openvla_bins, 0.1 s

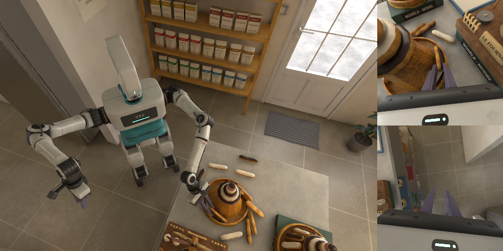R -473 343 940, -15 73 67, -80 -49 35, 32. L 117 457 1161, 46 77 45, -63 64 -44, 20. Base. Camera 1276, -1 -58 -82

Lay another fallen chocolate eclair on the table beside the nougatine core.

128 128 128 128 128 128 63 127 128 127 128 128 128 32 128 128 128
